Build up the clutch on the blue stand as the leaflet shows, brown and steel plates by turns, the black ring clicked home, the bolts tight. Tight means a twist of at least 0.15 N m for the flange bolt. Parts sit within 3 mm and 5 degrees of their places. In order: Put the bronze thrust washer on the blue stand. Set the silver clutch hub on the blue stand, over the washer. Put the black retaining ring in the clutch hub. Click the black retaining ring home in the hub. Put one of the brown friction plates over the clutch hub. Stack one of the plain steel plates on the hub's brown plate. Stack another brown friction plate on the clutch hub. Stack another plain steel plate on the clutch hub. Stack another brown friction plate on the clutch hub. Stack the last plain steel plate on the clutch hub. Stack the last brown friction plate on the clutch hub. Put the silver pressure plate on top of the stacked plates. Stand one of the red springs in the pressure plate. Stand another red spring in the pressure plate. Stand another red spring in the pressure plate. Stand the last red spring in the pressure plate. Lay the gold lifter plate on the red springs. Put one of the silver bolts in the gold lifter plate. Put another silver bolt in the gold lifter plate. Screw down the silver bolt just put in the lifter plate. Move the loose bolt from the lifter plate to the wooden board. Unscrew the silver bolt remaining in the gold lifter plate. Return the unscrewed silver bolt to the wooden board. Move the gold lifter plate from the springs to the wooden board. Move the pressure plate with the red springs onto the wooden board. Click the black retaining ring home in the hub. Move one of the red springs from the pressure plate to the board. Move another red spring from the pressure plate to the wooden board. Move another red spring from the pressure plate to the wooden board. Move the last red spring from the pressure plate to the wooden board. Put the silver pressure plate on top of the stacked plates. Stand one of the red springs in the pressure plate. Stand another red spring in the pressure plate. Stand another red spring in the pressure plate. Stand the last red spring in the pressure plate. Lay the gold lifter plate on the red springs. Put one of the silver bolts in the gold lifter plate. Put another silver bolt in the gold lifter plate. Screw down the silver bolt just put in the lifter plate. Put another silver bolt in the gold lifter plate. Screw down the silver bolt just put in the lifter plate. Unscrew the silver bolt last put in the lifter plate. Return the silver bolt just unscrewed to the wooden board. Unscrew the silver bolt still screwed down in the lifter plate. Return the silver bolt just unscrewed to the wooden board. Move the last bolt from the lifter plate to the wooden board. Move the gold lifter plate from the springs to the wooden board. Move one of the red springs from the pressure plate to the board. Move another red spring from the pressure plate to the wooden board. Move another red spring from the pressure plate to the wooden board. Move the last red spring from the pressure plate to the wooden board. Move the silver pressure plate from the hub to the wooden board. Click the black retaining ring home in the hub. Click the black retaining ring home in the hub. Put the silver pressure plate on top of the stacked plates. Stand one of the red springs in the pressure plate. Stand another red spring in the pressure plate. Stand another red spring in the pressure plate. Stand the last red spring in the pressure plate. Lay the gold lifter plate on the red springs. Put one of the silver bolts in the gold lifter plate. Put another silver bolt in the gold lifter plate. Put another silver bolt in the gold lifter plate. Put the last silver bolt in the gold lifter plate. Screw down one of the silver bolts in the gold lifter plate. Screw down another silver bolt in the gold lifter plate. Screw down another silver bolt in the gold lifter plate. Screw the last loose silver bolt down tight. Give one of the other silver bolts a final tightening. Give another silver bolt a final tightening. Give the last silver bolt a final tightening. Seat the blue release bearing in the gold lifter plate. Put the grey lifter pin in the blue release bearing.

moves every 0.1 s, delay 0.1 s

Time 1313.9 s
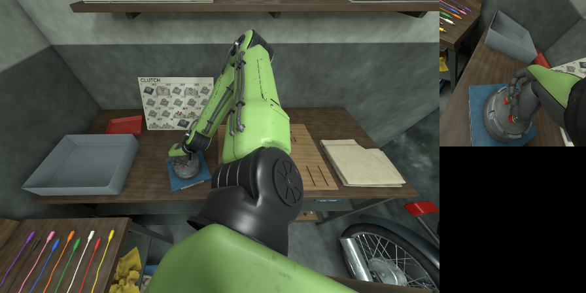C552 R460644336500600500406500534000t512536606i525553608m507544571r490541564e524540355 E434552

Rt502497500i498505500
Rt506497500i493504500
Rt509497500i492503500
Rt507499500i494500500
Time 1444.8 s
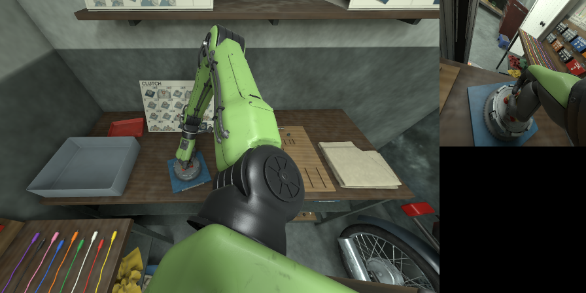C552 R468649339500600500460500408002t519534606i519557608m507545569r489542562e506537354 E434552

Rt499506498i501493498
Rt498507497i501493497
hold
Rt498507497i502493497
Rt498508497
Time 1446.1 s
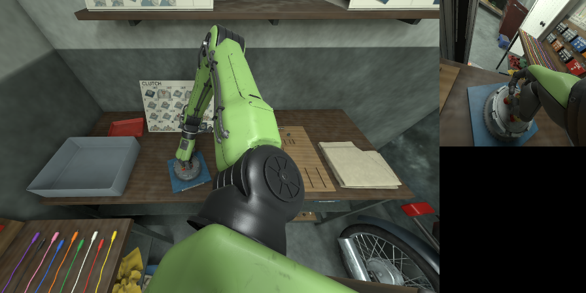C552 R469649339500600499460500408000t510537606i526555608m507545569r489542562e506537354 E434552

Rt505496500i496504500
Rt508497500i492504500
Rt508498500i493502500
Rt505501499i496498499
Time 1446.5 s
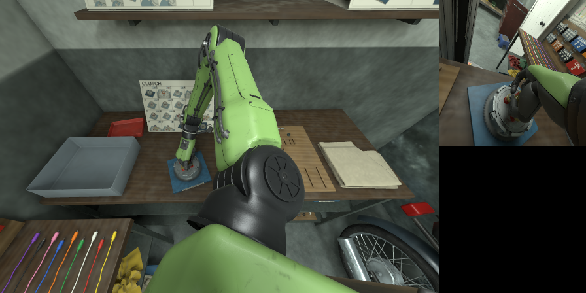C552 R469649339500600500460500408004t516533606i521560608m507545569r489542562e506537354 E434552

Rt502504499i499493499
Rt501507498i501491498
Rt499507499i501492498
hold
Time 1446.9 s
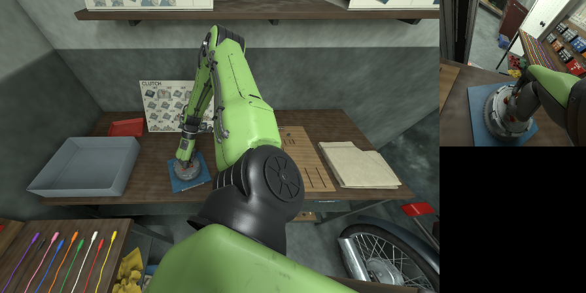C552 R468649339500600500460500408001t519535606i519556608m507545569r489542562e506537354 E434552

Rt498507498
Rt498507497i502493497
Ri503493497
Rt498508497
Rt498509496i502492497
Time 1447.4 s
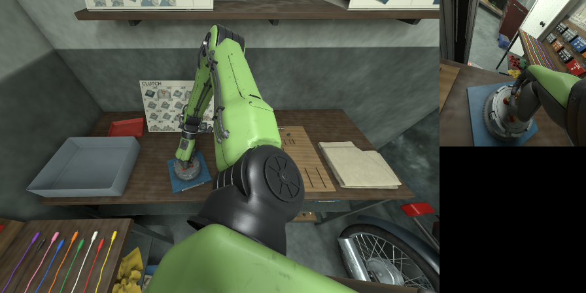C552 R468649339500600500460500408000t516535607i521555609m507545569r489542562e506537354 E434552

hold
hold
Rt498502499i501499499
Rt496499499i502502500
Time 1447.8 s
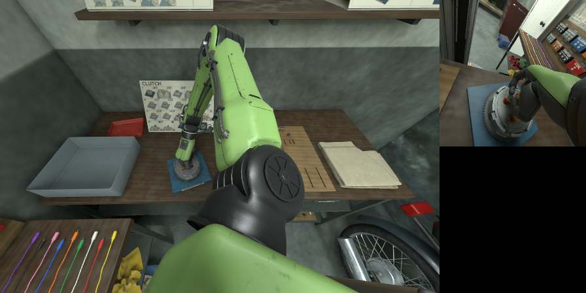C552 R468649339500600500460500408000t512536607i525553608m507545569r489542562e506537354 E434552

Ri503503500
Rt499498499i502504500
Rt503497500i497504500
Rt507497500i493504500
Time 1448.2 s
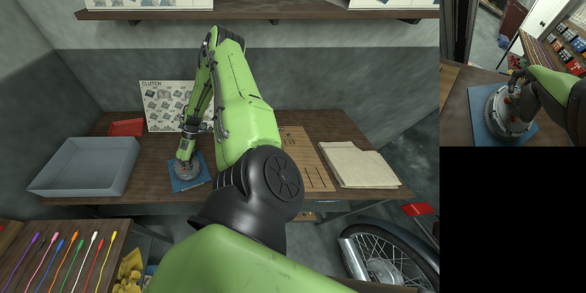C552 R468649339500600500460500408000t510536605i527557608m507545569r489542562e506537354 E434552

Rt508497500i491503500
Rt506499500i495500500
Rt503503500i498495499
Rt501506499i501491498
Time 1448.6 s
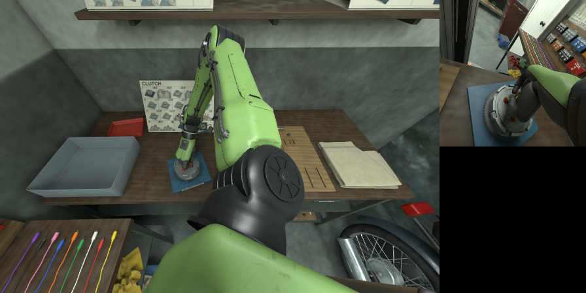C552 R468649339500600500460500408004t518533605i519559608m507545569r489542562e506537354 E434552

Rt500508498i501491497
Rt499506498
Rt498507497
Ri502493497
Rt498507497
Rt498508497i503492497
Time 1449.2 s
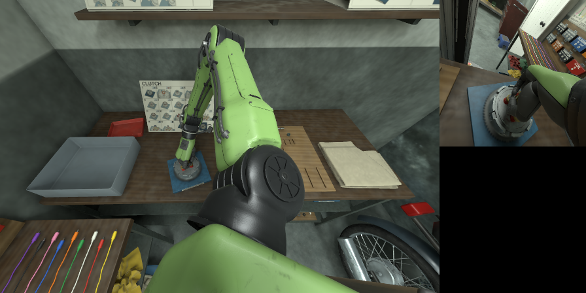C552 R468649339500600500460500408000t517535606i519556608m507545569r489542562e506537354 E434552

Rt497508497
hold
Rt499509496i500492496
hold
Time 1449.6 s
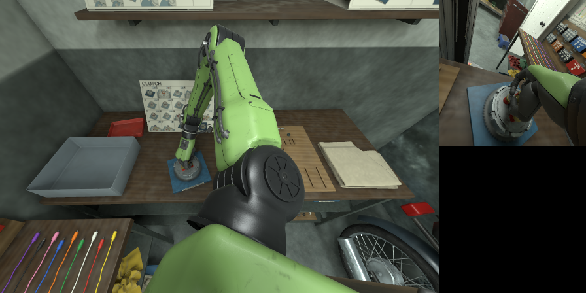C552 R468649339500600500460500408000t513536607i523555609m507545569r489542562e506537354 E434552

Rt497500499i503500499
Rt495498499i502503500
Rt497498499
Rt501497500i499505500
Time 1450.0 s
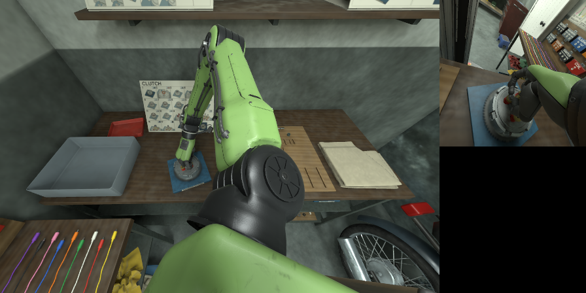C552 R468649339500600500460500408000t510537606i527554608m507545569r489542562e506537354 E434552

Rt505497500i494504500
Rt509497500i492504500
Ri493501500
Rt505501499i497497499
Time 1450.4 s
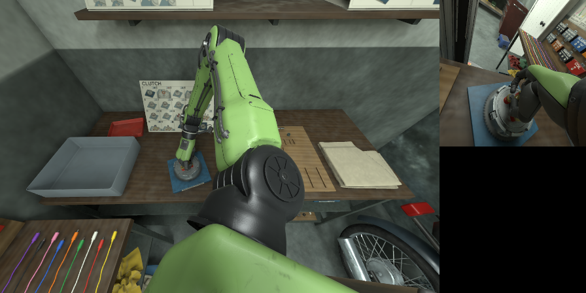C552 R469649339500600500460500408003t514534605i522559608m507545569r489542562e506537354 E434552

Rt501505499i499493498
Rt500508499i501491498
Rt499506499i501492498
hold
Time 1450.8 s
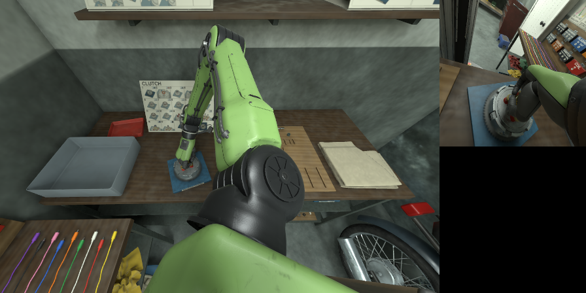C552 R468649339500600500460500408001t518535606i519556608m507545569r489542562e506537354 E434552

Rt499507497i502493497
Rt498507497
Rt497508497i502493497
Ri502493497
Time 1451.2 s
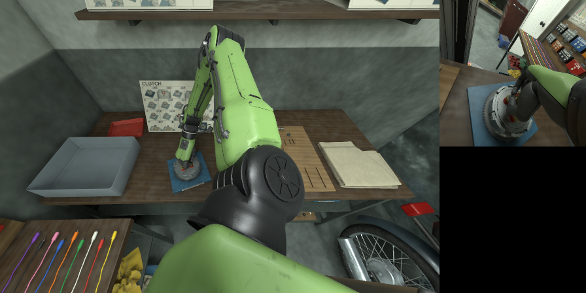C552 R468649339500600499460500408001t517535607i520556608m507545569r489542562e506537354 E434552

Rt498509497i502493497
Ri501493497
hold
Rt497501499i502499500
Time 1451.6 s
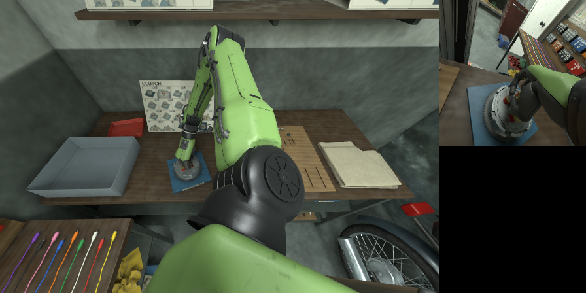C552 R468649339500600500460500408000t513536607i524554608m507545569r489542562e506537354 E434552

Rt495499499i503502500
Ri503503500
Rt499498499i500504500
Rt503497500i496504500
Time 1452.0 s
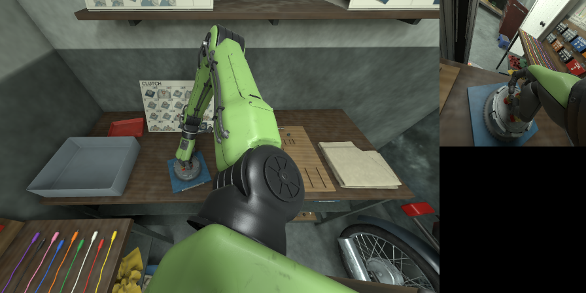C552 R469649339500600499460500408000t510537606i527555608m507545569r489542562e506537354 E434552

Rt508496500i493504500
Rt509497500i493502500
Rt506500499i495499499
Rt502504499i498494499
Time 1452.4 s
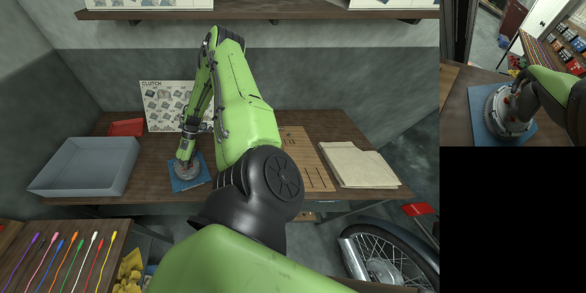C552 R469649339500600500460500408004t517533606i521560608m507545569r489542562e506537354 E434552

Rt500507498i500491498
Rt499507499i502492498
hold
Rt498507498
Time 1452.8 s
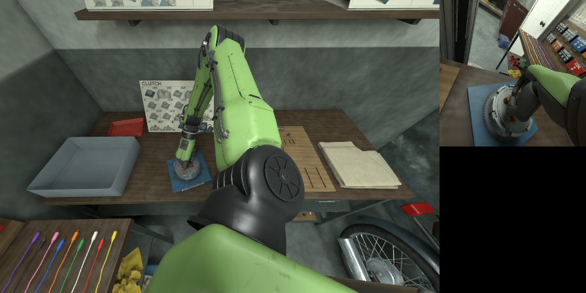C552 R468649339500600500460500408001t519535606i519556608m507545569r489542562e506537354 E434552

Rt498507497i501493497
Ri501493497
Rt498508497i502493497
Ri502492497
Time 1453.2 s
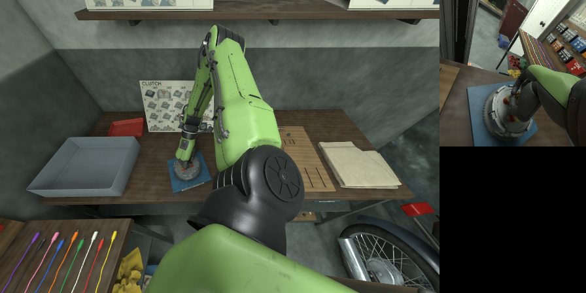C552 R468649339500600500460500408000t516535607i520556608m507545569r489542562e506537354 E434552

Rt498509497
hold
Rt497502499i501498499
Rt496500499i502501500
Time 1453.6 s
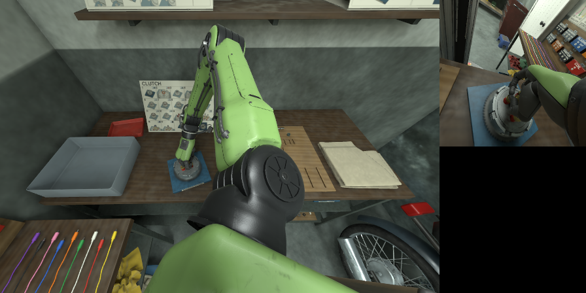C552 R468649339500600500460500408000t513537607i525554609m507545569r489542562e505537354 E434552

Rt495498499i503503500
Rt498498499
Rt502497499i498504499
Rt506497500i493504500
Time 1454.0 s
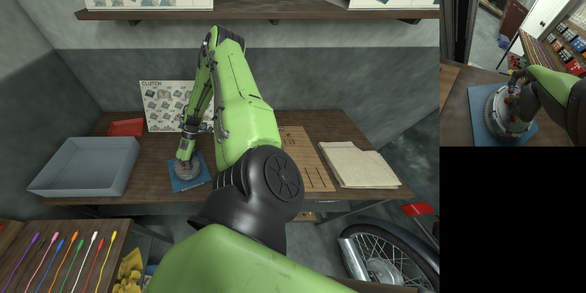C552 R469649339500600500460500408000t510536606i527556609m507545569r489542562e506537354 E434552

Rt509497500i492503500
Rt507499500i494500500
Rt503502499i497496499
Rt501506499i500492498
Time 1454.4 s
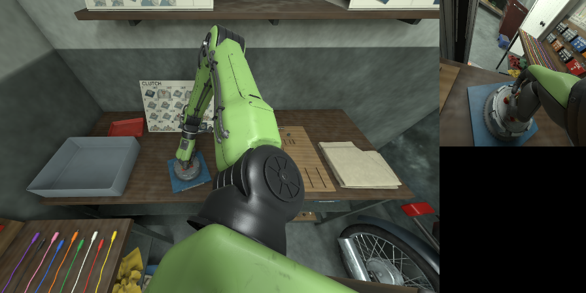C552 R469649339500600500460500408004t518533606i519560608m507545569r489542562e506537354 E434552

Rt500508498i501491497
Rt499506498
hold
Rt498507497i502493497
hold
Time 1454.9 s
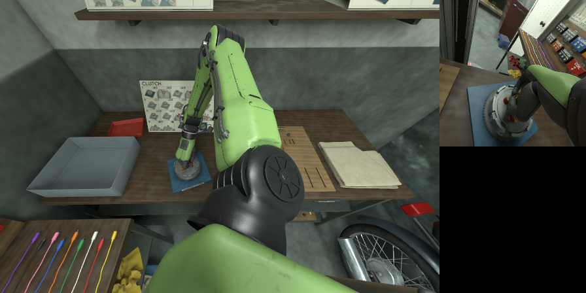C552 R468649339500600500460500408001t518535606i518556608m507545569r489542562e506537354 E434552

Rt498508497i503493497
Rt498508497i502492497
Rt498509497
Ri500492497
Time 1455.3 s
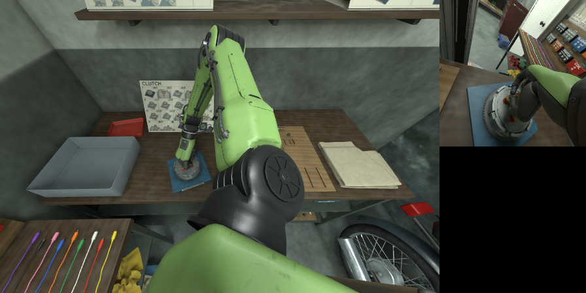C552 R468649339500600500460500408000t515535607i522555609m507545569r489542562e506537354 E434552

Rt500508497
Rt497501499i502499499
Rt496499499i503502499
Ri503503500
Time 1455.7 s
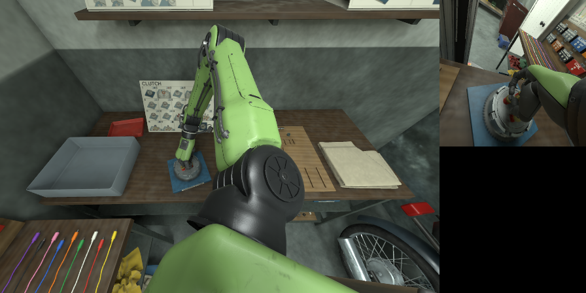C552 R468649339500600500460500408000t511537607i525553608m507545569r489542562e506537354 E434552

Rt500497500i500504501
Rt504496500i495505500
Rt508496500i492504500
Rt508498500i493502500
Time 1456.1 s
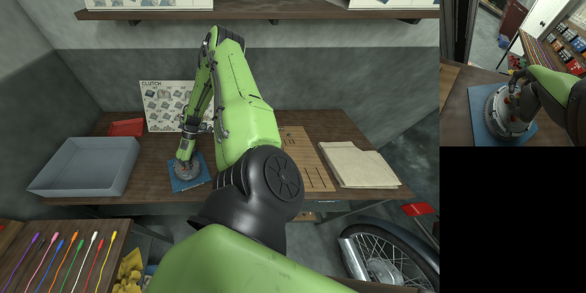C552 R468649339500600500460500408002t511535606i526558608m507545569r489542562e506537354 E434552

Rt505501500i496498500
Rt502505499i499494499
Rt501508498i501491497
Rt499507498i501492497
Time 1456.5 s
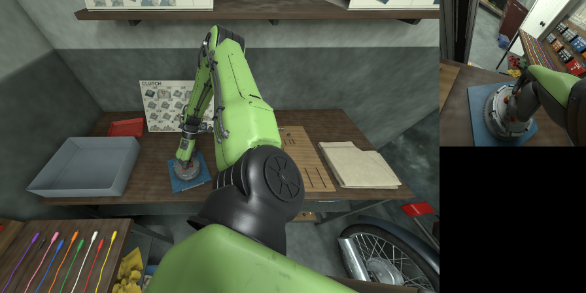C552 R468649339500600500460500408002t519534606i519557608m507545569r489542562e506537354 E434552

hold
Rt498506497
Rt498507497i502493497
Rt498507497
Rt498507497i503492497
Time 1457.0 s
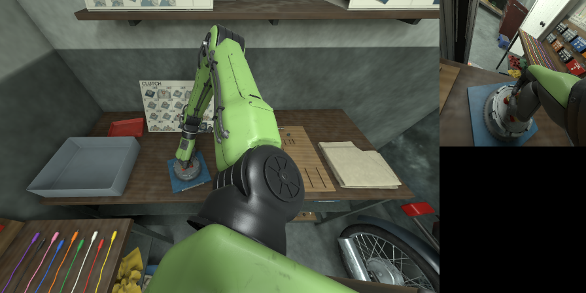C552 R468649339500600500460500408000t517535606i519556608m507545569r489542562e506537354 E434552

Rt498508497
hold
hold
Rt497501499i501499499
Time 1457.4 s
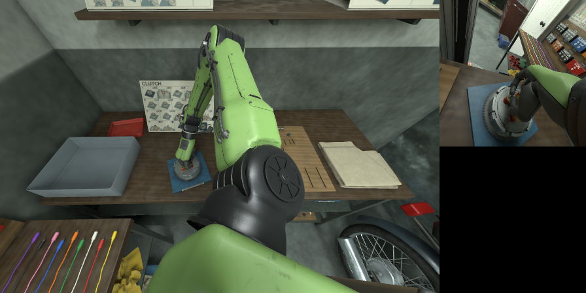C552 R468649339500600500460500408000t514536607i523555609m507545569r489542562e506537354 E434552

Rt496499499i503501499
Rt496499499i504502499
Rt499498500i501503500
Rt503498500i497504500
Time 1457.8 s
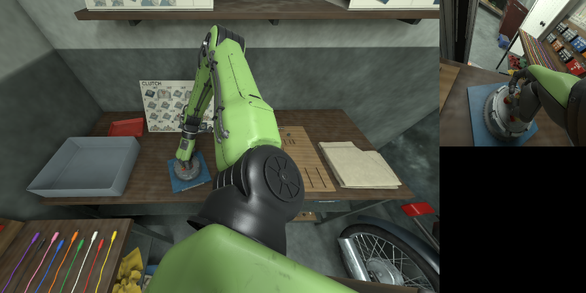C552 R469649339500600500460500408000t510535606i526556608m507545569r489542562e506537354 E434552

Rt506498500i493503500
Rt508498500i493502500
Rt505500500i495499500
Rt503503499i499495499
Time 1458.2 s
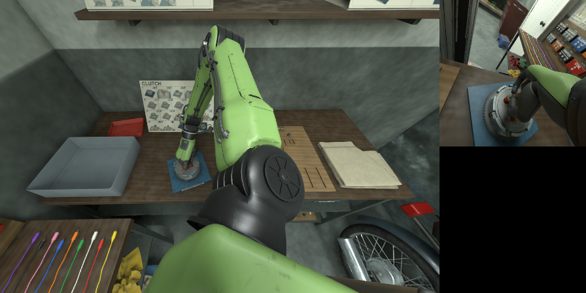C552 R469649339500600500460500408004t517533606i519560608m507545569r489542562e506537354 E434552

Rt501506498i501492498
Rt500507498i501492498
Rt499506498i501493497
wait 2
Rt499507497
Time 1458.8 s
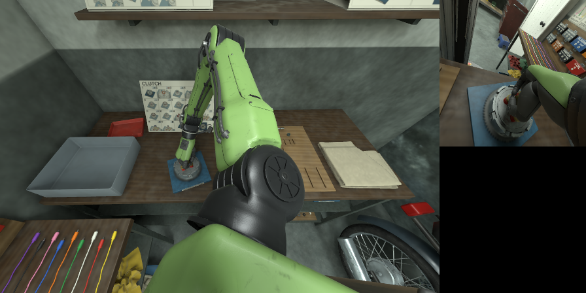C552 R468649339500600500460500408001t518535606i519556608m507545569r489542562e506537354 E434552

Ri502493497
hold
Rt499507497
Rt499507497
hold
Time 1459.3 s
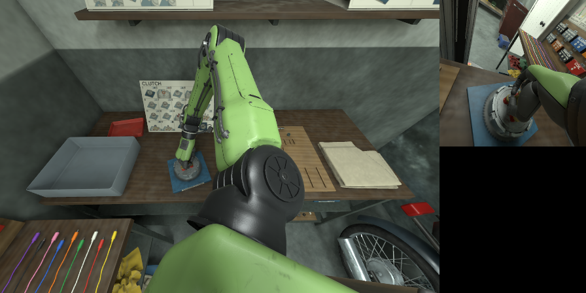C552 R468649339500600500460500408000t517535606i520556609m507545569r489542562e506537354 E434552

Rt499500499i501501499
Rt498498499i501504499
Rt499498499
Rt500498500i499503501
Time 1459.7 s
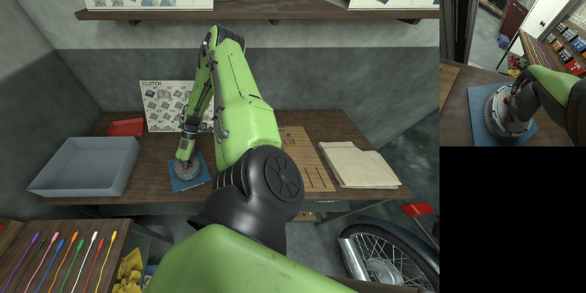C552 R468649339500600500460500408001t516535606i521557608m507545569r489542562e506537354 E434552

Rt503499500i498501500
Ri497501500
Rt503500500i498499500
Rt501502499i499497499
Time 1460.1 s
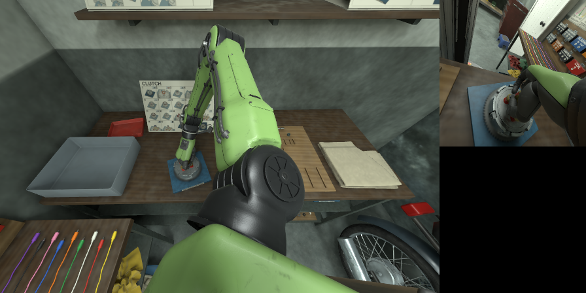C552 R468649339500600500460500408004t517533606i519560608m507545569r489542562e506537354 E434552

Rt501505499i501493499
Rt500508498i501491498
Rt499506499i501492498
hold
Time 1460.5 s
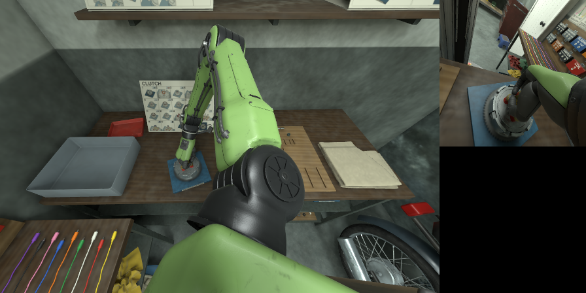C552 R468649339500600499460500408001t519535606i519556608m507545569r489542562e506537354 E434552

hold
hold
Rt499507497
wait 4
Rt500500499i501500499
Rt500499499i501503500
Rt500498499i501504500
hold
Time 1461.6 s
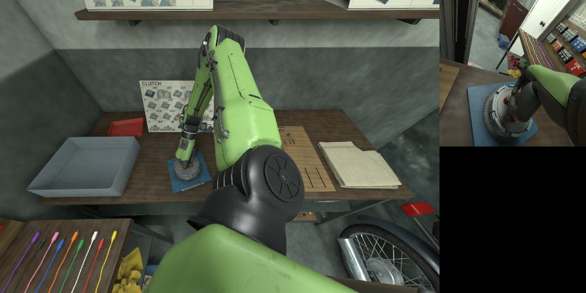C552 R468649339500600500460500408001t518535606i519557608m507545569r489542562e506537354 E434552

Ri499502500
Rt501499500
hold
Rt501501500i500498500
Rt500504499i500494498
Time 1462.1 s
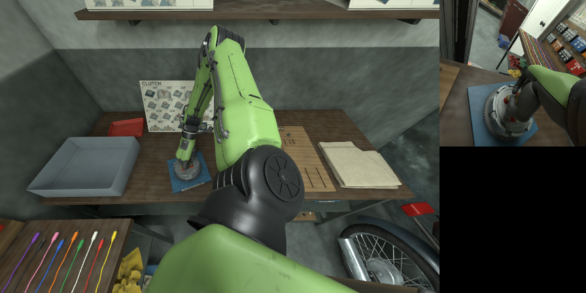C552 R469649339500600500460500408005t518533605i518560608m507545569r489542562e506537354 E434552

Rt500507498i501491497
Rt499507498i501491497
Ri501493498
hold
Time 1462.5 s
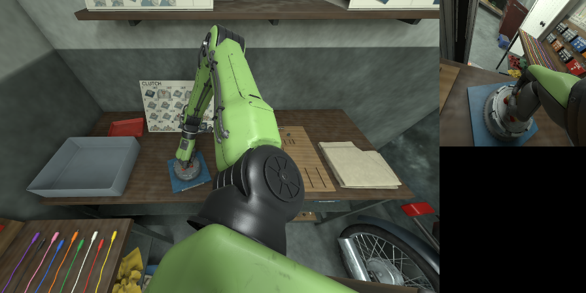C552 R468649339500600500460500408001t518535606i519556608m507545569r489542562e506537354 E434552

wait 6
Rt500506497
Rt500503498i501497498
Rt500500499i500502499
Rt500498500i500504500
Rt500498500i500504500
hold
hold
hold
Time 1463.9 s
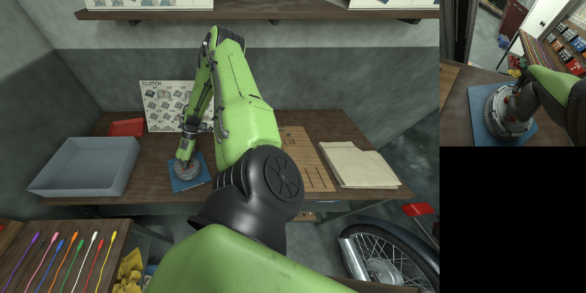C552 R468649339500600500460500408005t518533606i519560608m507545569r489542562e506537354 E434552

hold
Ri500501500m500499503r500499502
Rt499499501i499502500m499499505r501498504
hold
R500499500
R500498500499500500500m500500501
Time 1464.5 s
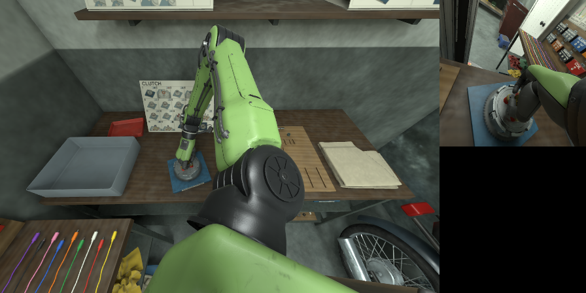C552 R469649339500600500460500408005t517532606i518562608m506544573r490540565e506537354 E434552

hold
hold
hold
Rt500505500i500495500
hold
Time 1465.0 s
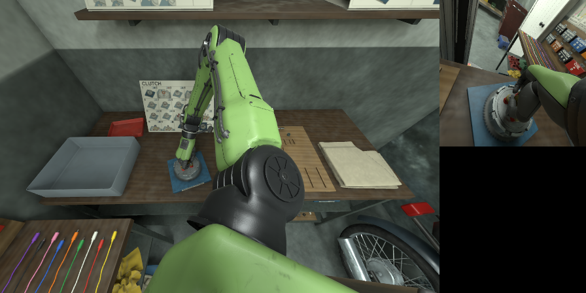C552 R469649339500600499460499408006t517532607i518562608m506544574r490540566e506537354 E434552

Ri501495500
Ri501494500
Rt501497499
Rt500498499i500499499
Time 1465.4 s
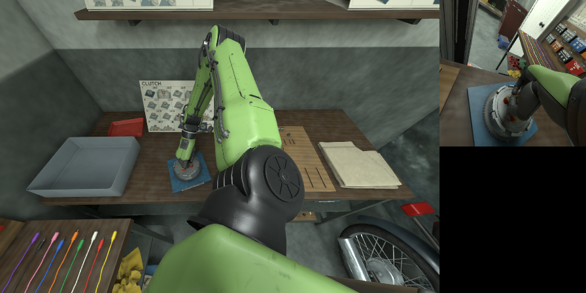C552 R468649339500600499460499408000t517535607i519557609m506544574r490540566e506537354 E434552

Rt500501498i500498498m500500499r500500499
Rt500503498i500497497m500500497r500500497
Rt501504498i501495497
Rt501504498m500500497r500500497
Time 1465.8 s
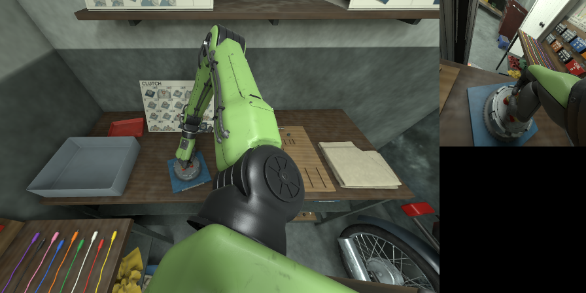C552 R469649339500600499460499408000t517535606i519556608m506544572r490540564e506537354 E434552

Rm500500497r500500497
Rm500500497r500500497
Rm500500497r500500497
Rm500500497r500500497
